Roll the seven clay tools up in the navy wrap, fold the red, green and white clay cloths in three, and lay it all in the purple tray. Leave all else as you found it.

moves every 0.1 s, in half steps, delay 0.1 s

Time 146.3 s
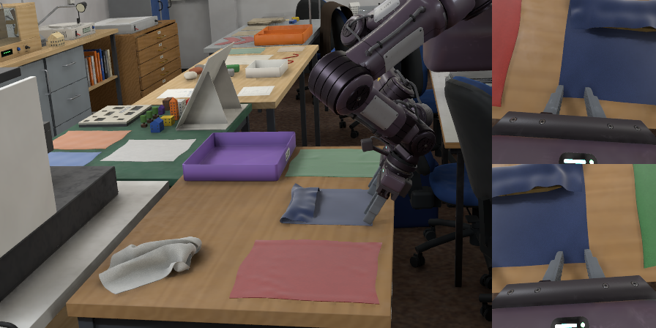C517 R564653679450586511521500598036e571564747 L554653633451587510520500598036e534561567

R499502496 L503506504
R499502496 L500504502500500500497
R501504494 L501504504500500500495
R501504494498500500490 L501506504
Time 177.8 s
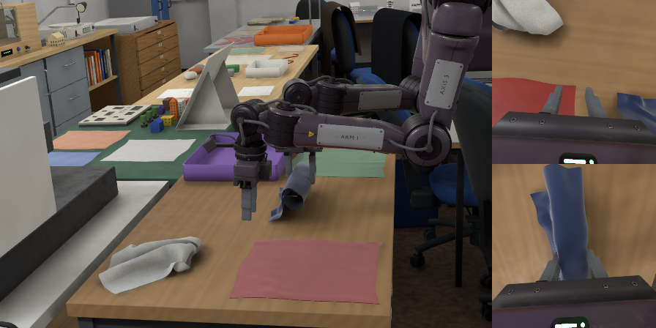C517 R520640665500600500598500480043e600599701 L488640614492600501520500598040e580599598

R518478500e504500507
R514482499e501500504
R508488498
R506494499
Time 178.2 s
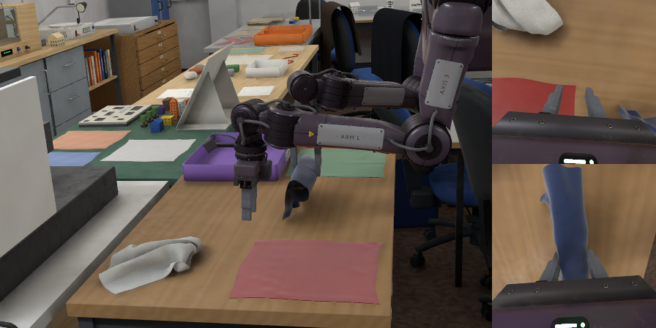C517 R523635665500600500598500480043e602599703 L488640614492600501520500598040e580599598

hold
R502498502
hold
hold
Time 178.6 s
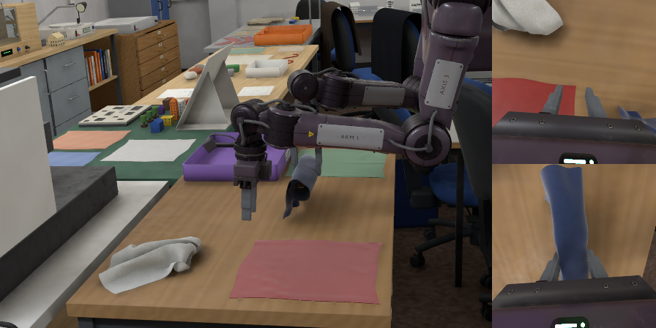C517 R524635665500600500598500480043e602599703 L488640614492600501520500598040e579599598

hold
hold
hold
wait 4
R504498501
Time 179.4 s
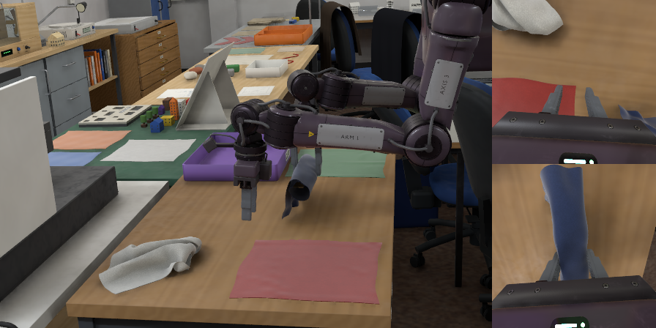C517 R523635665500600500598500480043e602599703 L488640614492600501520500598040e580599598

R506498501
R512500500
R520500498
R524502499
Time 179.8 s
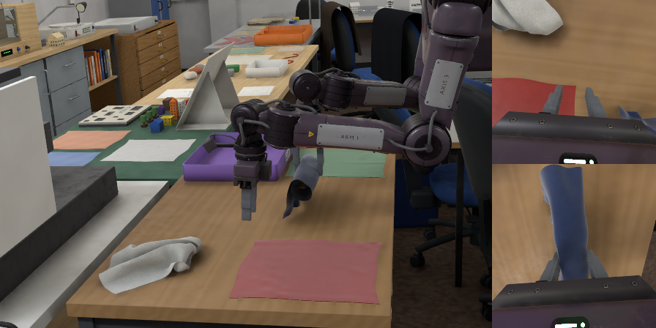C517 R525635664500600500598500480043e603599703 L488640614492600501520500598040e580599598

R524502499
R516506501
R505510503
R493512506
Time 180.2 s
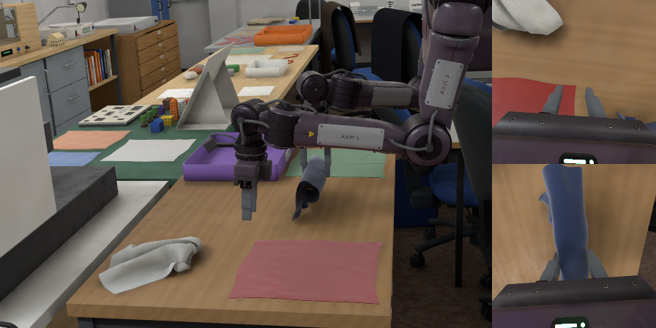C517 R529637664500600500598500480043e606600705 L488640614492600501520500598040e580599598

R485512507
R479510508
R475508509
R475506509
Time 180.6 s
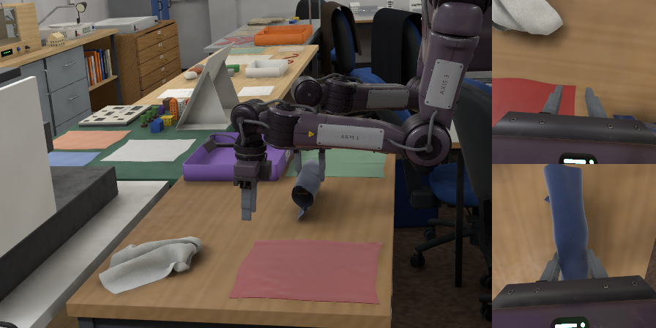C517 R524640666500600500598499480043e604599703 L488640614492600501520500598040e579599598

R476508511
R475508509
R475506509
R475508509
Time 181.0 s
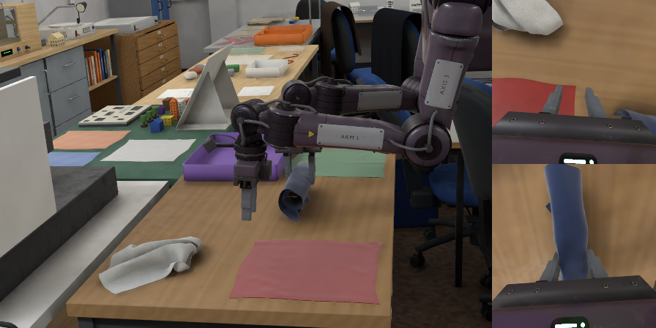C517 R518642668501600500598499480043e601599700 L488640614492600501520500598040e580599598

R477510509
R477510509
R478512511
R479512508
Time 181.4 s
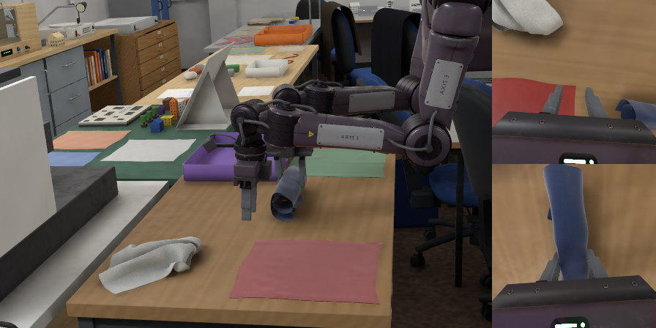C517 R512645670501600500598499480043e597598698 L488640614492600501520500598040e580599598

R481512506
R483512508
R485514507
R487512505
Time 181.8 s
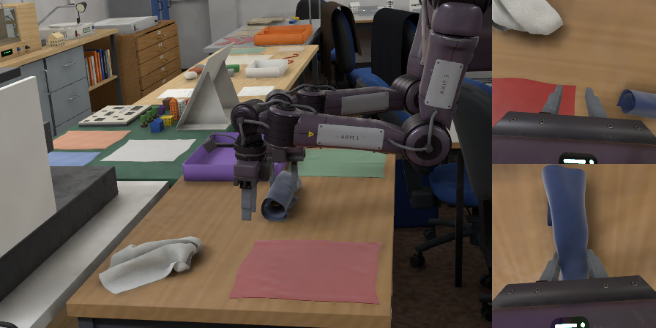C517 R508648671501600500598499480043e594597696 L488640614492600501520500598040e580599598

R489508504
R495504503
R498500502
R500498502
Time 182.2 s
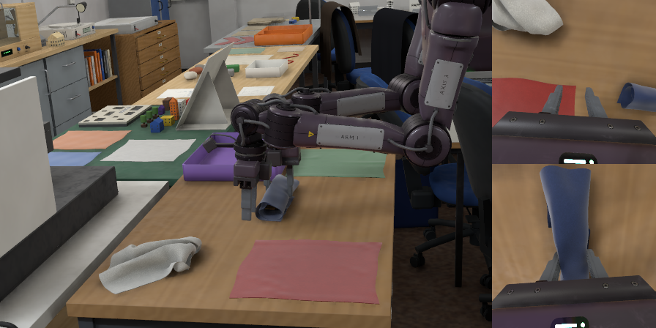C517 R506650672500600500598499480043e593596695 L488640614492600501520500598040e580599598

R502498502
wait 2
R502500502
R502502502
R502506500
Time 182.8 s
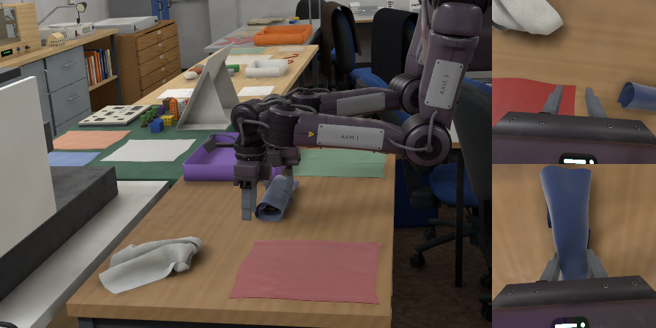C517 R506650672500600500598500480043e593596695 L488640614492600501520500598040e580599598

R504508499500500500515
R504510499
R502508502500500502508
R502504502
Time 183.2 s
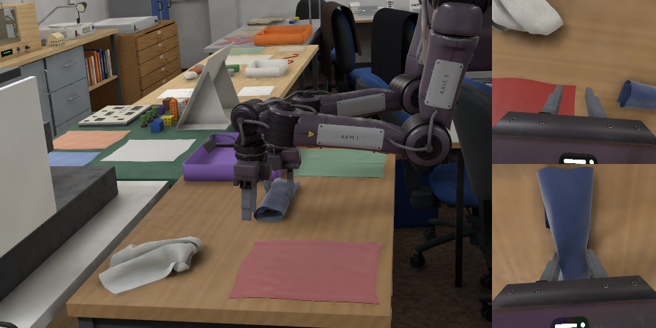C517 R506652672500600500598500480043e593596695 L488640614492600501520500598040e580599598

hold
hold
R502500502500500500507
hold
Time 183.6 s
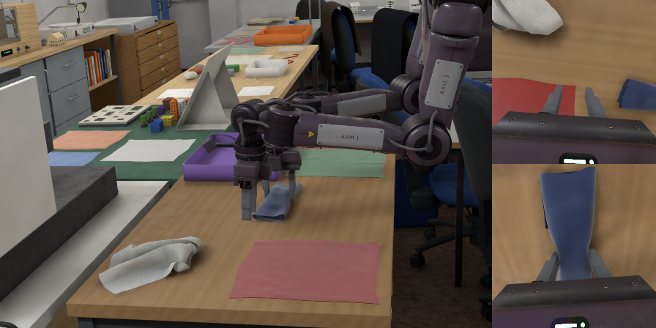C517 R506653672500600500598500480051e593596695 L488640614492600501520500598040e580599598

hold
hold
R502498500500500500507
hold
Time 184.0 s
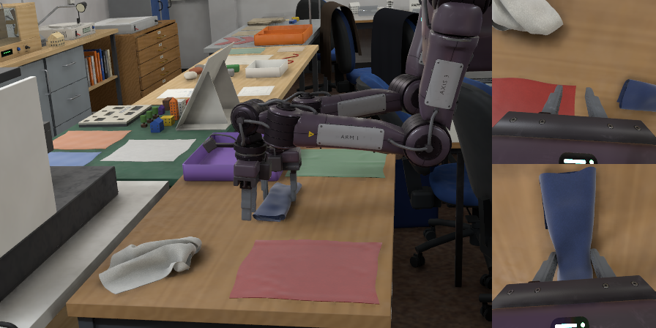C517 R506653672500600500598500480065e593596695 L488640614492600501520500598040e580599598

R502498502500502500506
R502498502
R502498502500500500503
hold
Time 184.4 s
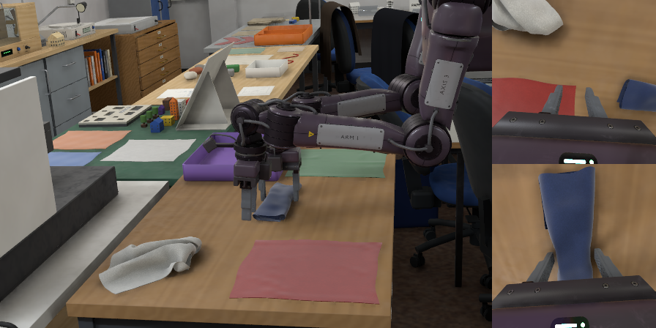C517 R506653672500600500598500480074e593596695 L488640614492600501520500598040e580599598

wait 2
R502496500
R502492500
R502480502
R502470502
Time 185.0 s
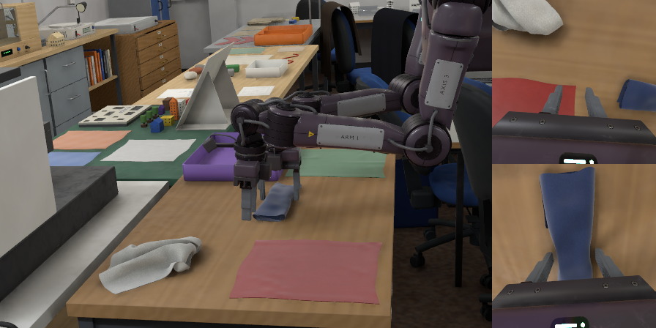C517 R506651672500600500598500480074e593596695 L488640614492600501520500598040e580599598

R502460502
R506456501500500500496
R519458502500500502500
R535462503501500504500
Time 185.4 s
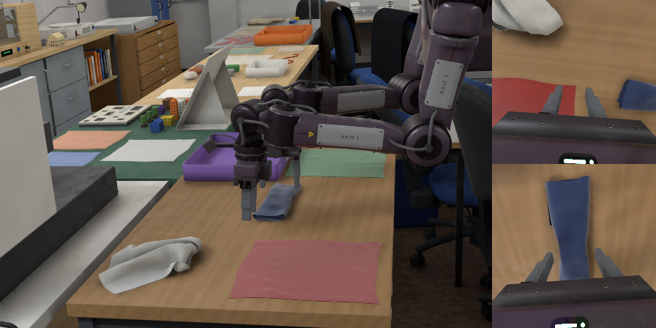C517 R508642672499600500598501480074e594596698 L488640614492600501520500598040e580599598

R554470503502500508500
R566480505502500508496
R564486505502500508500
R554488503501500506496
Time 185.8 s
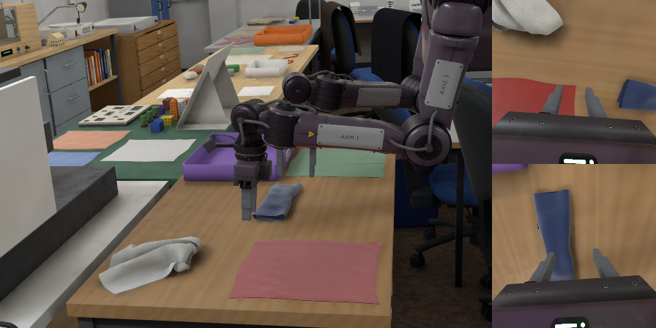C517 R520637673493600501598507480066e605599707 L488640614492600501520500598040e580599598

R535494501501500504500
R518498500500500502496
hold
R502498500500500498496
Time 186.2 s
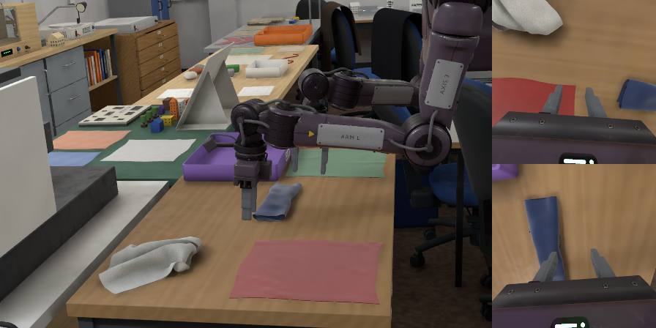C517 R525636673491600502598509480058e609600710 L488640614492600501520500598040e579599598

R502498500
R502498500500500500496
hold
R502500500500500500496
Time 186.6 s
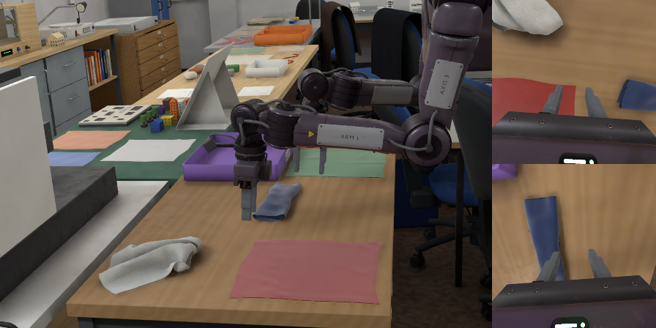C517 R525636673491600502598509480050e608600710 L488640614492600501520500598040e579599598

hold
R502498502500500500496
hold
hold
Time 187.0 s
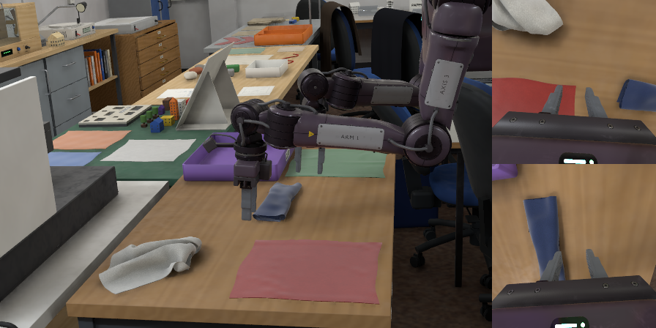C517 R525636673492600502598508480042e608600710 L488640614492600501520500598040e579599598

B499505500
B498513500
B496523500
R502498491502500502503 L500500492502500500500 B495532500
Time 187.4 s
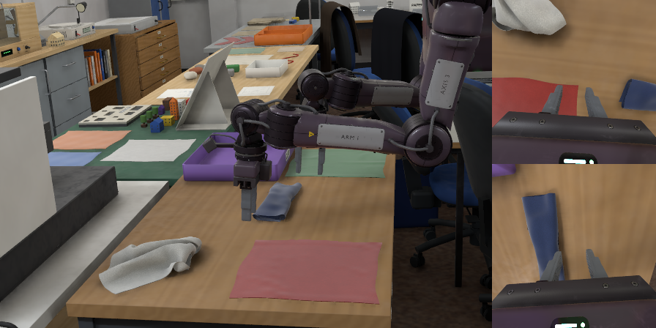C517 R525636669492600501598508480042e608600705 L488640610492600501520501598040e579599592

B493539499
R499498496500500500500 B492546499
R500498500 B492552500
R502500498500500500495 B491556500
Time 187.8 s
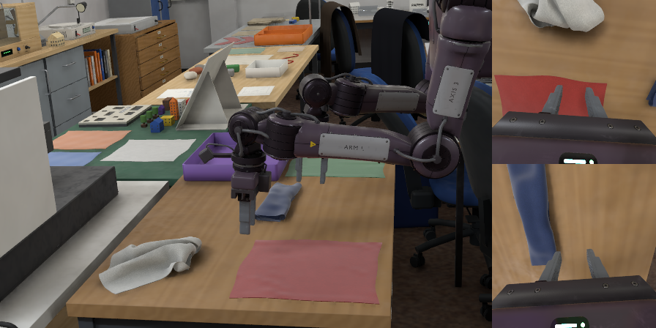C517 R524636651491600501598509480045e608600691 L487640592492600502520500598040e579599579

B490559499
B490561499
R504498499500500500506 B490561499
B490559499
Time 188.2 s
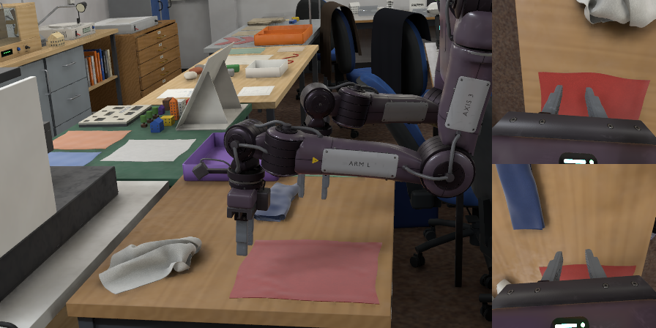C517 R523636620491600502597509480039e607600657 L485640562492600502521500598040e577599546

B491557500
B491552500
L503498503 B492547499
B493541499
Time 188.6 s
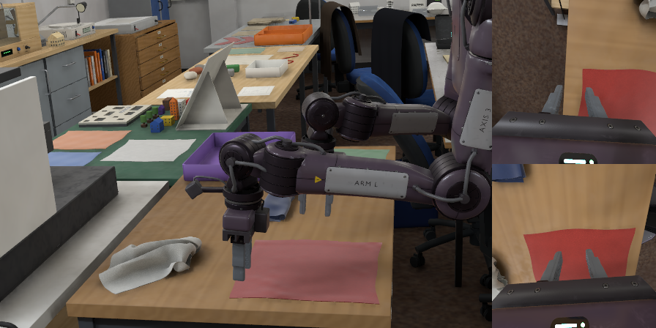C517 R522636596492600502597509479041e606600633 L484640538492600502521500598040e576599522

R503498503 B495533500
R503498503500500500503 B496524500
B497516500
hold
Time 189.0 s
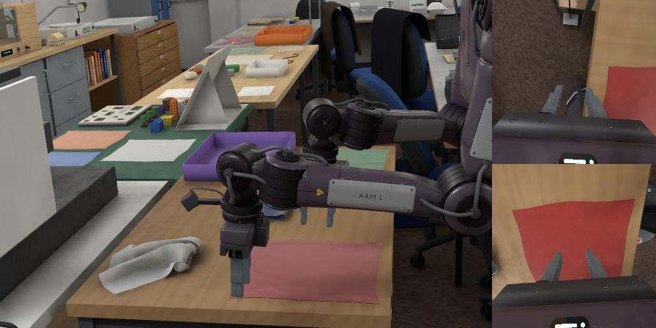C517 R522636585492600502597509479041e605600622 L484640526492600502521500598040e575599510

hold
R503500503500500500503
R502500502500500500496
hold
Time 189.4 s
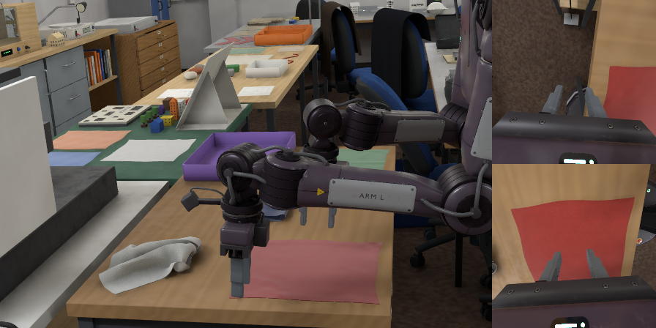C517 R522636586492600502597508479044e605600622 L484640527492600502521500598040e575599510

R501498496
R502498498500500500506
hold
hold
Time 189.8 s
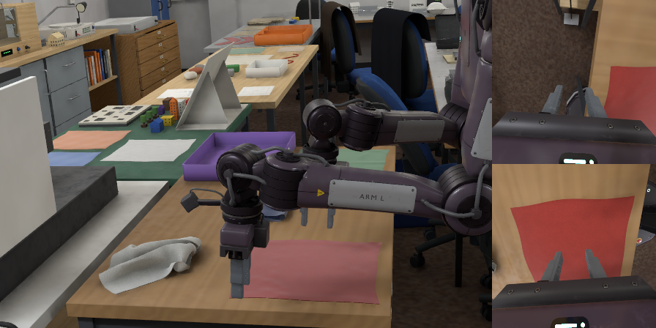C517 R522636585492600502597508479040e605600622 L484640526492600502521500598040e576599510

hold
hold
hold
R502500502500500500504 L504498501500502502504
R501500506 L505498503501504504500
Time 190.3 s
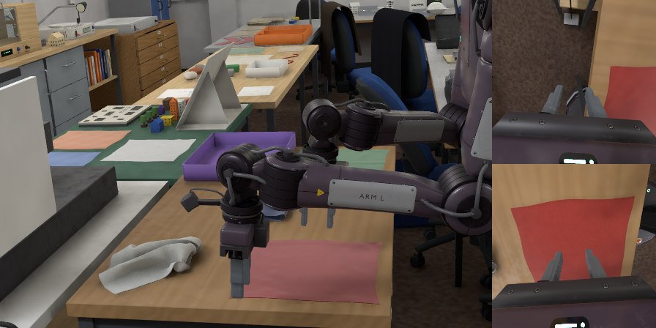C517 R522636585492600502597508479040e605600622 L484640526492600502521500598040e576599510

R497502515 L510498508500510508500
R495504524500500498500 L515496513501516514500
R492508530 L522498516500520518500
R491508535500500498500 L523496520498522521500
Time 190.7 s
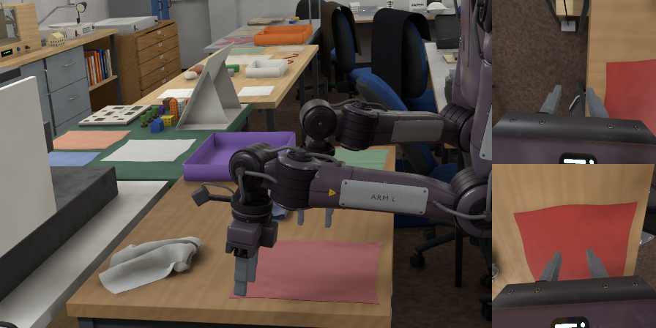C517 R520637589493600502598507479044e605600621 L486639528484599503530502595044e580600509

R490510537500500498500 L525496519499524523500
R488512537500500498500 L523496520499526523500
R484514532500498498500 L523498522497526523500
R483518524499498496500 L523496522497524523500
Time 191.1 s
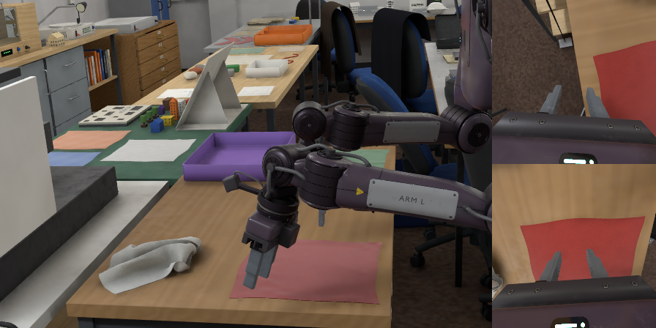C517 R518640597495600501598505479044e606600620 L491639533468595506546510588044e589600499

R481524516499500496500 L525496521495524524500
R480530510499500496500 L523498522492526522500
R481530508499500496500 L521502520491526514500
R485528507499500496500 L514502519489526506500
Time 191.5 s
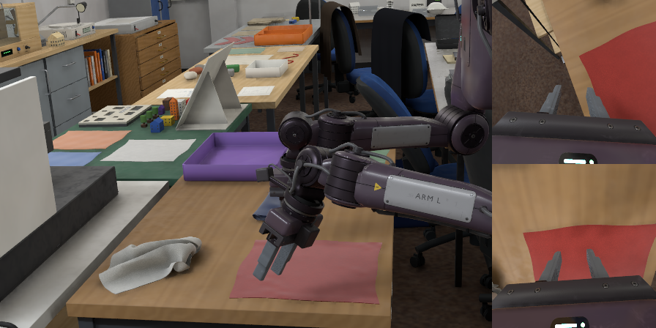C517 R512647600499600500598501480044e601599615 L496639538454588509561525575044e589594474

R493528506 L510502518486528501500
R498526502 L508502519485530497500
R500520502 L508504517485530495500
R502516502 L508504517485530495500
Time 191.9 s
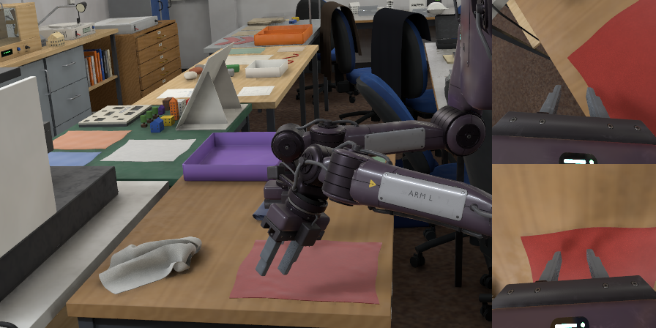C517 R511652601500600500598500480044e600599613 L498640542456589509575530559044e586594474

L506504517485530495500
R502504500 L506504517485530495500
L508504517485532495500
L508504517485532495500
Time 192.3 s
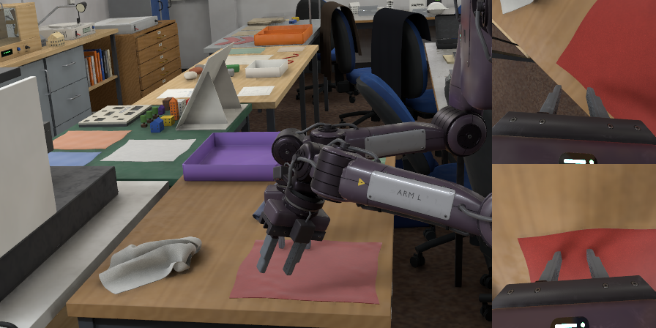C517 R511654601500600500598500480044e600599612 L499641546462592508589533532044e583597481

R502498502 L508504517487530495500
L506504517487530495500
L507506515486532493500
L505504515488532492500
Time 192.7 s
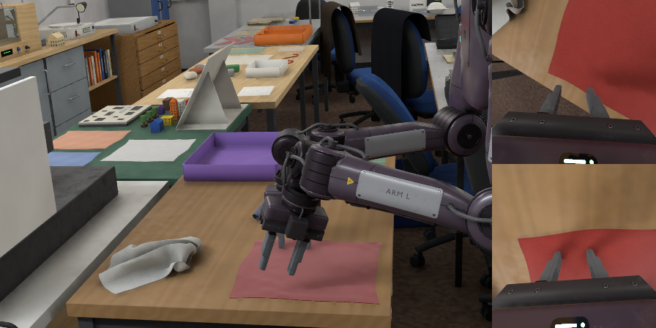C517 R511654601500600500598500480044e600599612 L500642549469595507595531506044e581598489

L506504517489530494500
L507506515490528492500
L504510511491522486500
L504516509491514479500
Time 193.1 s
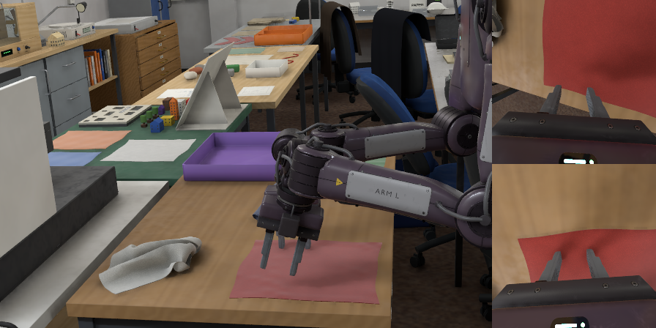C517 R511654601500600500598500480044e600599612 L501644552475597505596525486044e580599496

L504522507493508475500
L503524505494502473500
L503526503495500477500
L504524501495500485500
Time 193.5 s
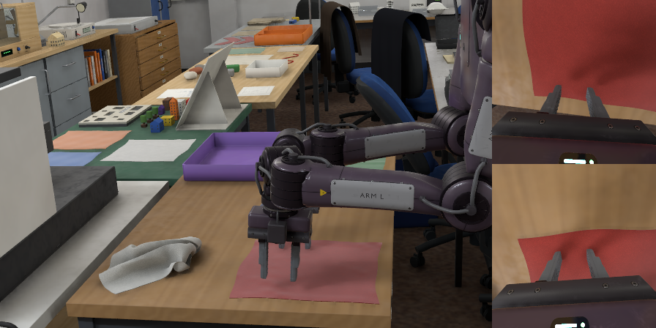C517 R511654601500600500598500480044e600599612 L501649554495600502598505480044e577599513

L503520497
L502516498500500498500
L502510498
hold
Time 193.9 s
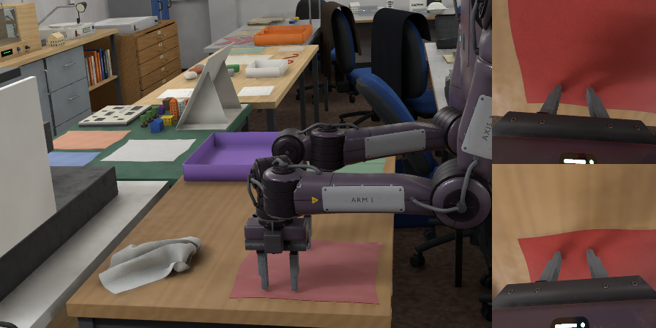C517 R511654601500600500598500480044e600599612 L501654553500600500598500480044e574598514

L502500502
hold
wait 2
R502500500 L502500500
R502502500 L502502500
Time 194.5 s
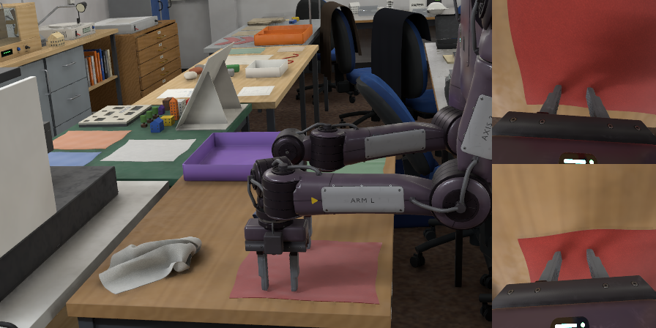C517 R511654601500600500598500480044e600599612 L501654554500600500598500480044e574598514

R502504500 L502504500
hold
R502504500 L502502500
R502504500500500500495 L502502500500500500495
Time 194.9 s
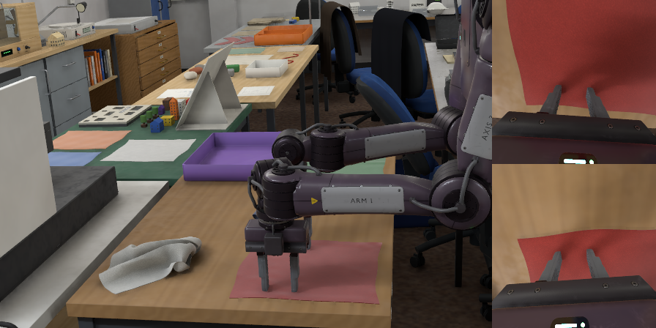C517 R511654601500600500598500480044e600599612 L501654554500600500598500480044e573598513

R504504499 L504502499
R506504499500500500490 L506502499500500500490
R508504498500500500490 L506502499500500500490
R508504498500500500497 L508502498500500500495
R508504498
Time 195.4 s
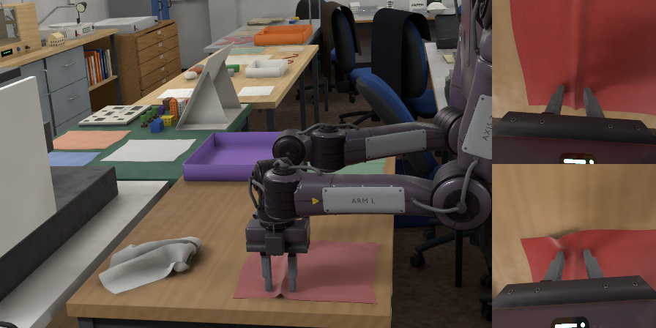C517 R511654601500600500598500480032e601599612 L502654554500600500598500480031e574598513

R508504500500500500496 L508502498500500500497
R508504500 L508502498
R508504500500500500496 L508502498500500500496
R508504498 L508502498
